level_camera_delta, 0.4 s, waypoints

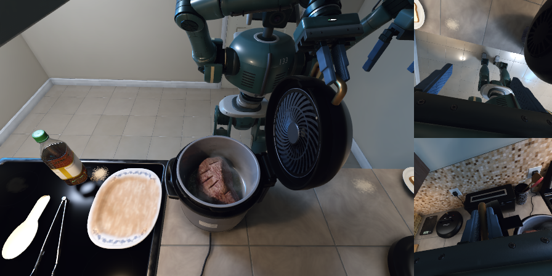R 258 206 342, 12 50 -86, -99 9 -8, 15. L 480 249 470, 0 100 0, -100 0 0, 110. Camera 1684, 2 76 65, 100 -3 0

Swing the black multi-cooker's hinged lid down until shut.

R433500496501501485494 L500500500
